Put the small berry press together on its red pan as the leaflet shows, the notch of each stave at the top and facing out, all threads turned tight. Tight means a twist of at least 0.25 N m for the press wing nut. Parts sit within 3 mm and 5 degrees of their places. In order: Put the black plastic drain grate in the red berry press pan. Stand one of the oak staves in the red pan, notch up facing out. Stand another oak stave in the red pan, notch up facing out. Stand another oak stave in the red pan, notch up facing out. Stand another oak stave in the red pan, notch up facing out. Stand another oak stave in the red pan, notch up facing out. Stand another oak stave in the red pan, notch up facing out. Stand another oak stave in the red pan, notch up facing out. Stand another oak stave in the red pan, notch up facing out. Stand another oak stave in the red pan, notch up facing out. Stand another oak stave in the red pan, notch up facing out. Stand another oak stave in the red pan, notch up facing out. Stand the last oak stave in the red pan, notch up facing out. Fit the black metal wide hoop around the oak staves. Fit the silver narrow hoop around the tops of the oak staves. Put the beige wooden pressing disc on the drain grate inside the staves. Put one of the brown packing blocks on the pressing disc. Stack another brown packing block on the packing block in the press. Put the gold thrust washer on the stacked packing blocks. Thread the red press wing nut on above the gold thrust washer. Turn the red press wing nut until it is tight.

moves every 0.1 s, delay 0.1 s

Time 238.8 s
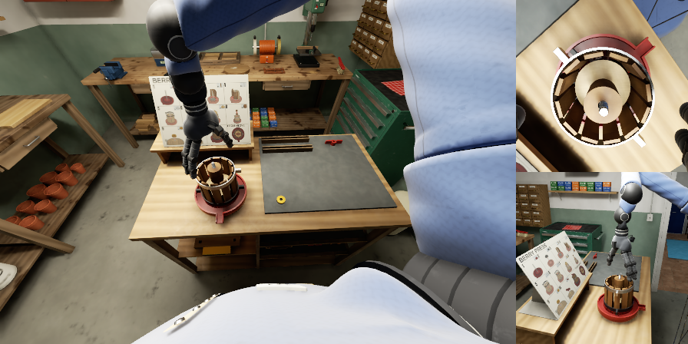C550 R456603356501600500436500423152t500410677i515588678m485588678e557480366 E490550

R530495494t500511500i500489500m500489500
R548514491t500508499i500489499m500490499e546510501
R558526490499500500500t500506500i500489500m500489500e553516501
R559527491499500501500t500505500i500489500m500489500e558521500
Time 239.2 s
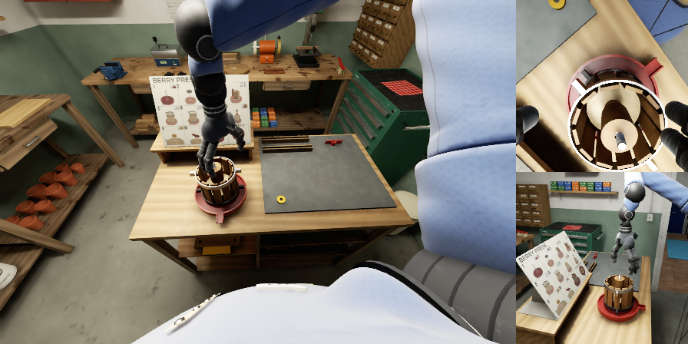C550 R472604354501600500436500423125t500424677i515572678m485572678e570480365 E490550

R559527490498500501500t500506500i500488500m500488500e560524497
R559527490t500507500i500489500m500489500e561525494
R558527490499500501500t500508500i500489500m500489500e561525489
R558528490t500509500i500488500m500488500
